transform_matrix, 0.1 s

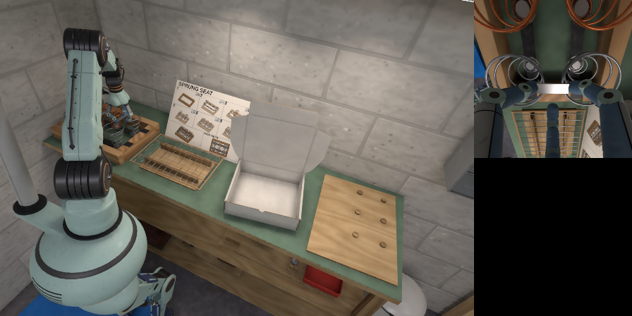R 445 321 929, 0 -1 -100, 85 -53 1, 39, tips 0 -32 146, 27 16 146, -17 9 143. Base. Camera -356 -570 1715, 69 26 -67, 41 -91 7
matrix: 0.528 0.849 0.002 0.445 0.849 -0.528 -0.008 0.321 -0.006 0.006 -1.000 0.929; gripper: 0.039; thumb: 0.000 -0.032 0.146; index: 0.027 0.016 0.146; middle: -0.017 0.009 0.143
base: 0.000 0.000 0.000

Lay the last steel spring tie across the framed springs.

matrix: 0.528 0.849 0.002 0.445 0.849 -0.528 -0.007 0.321 -0.005 0.006 -1.000 0.919; gripper: 0.024; thumb: 0.000 -0.023 0.144; index: 0.019 0.005 0.142; middle: -0.018 0.010 0.142
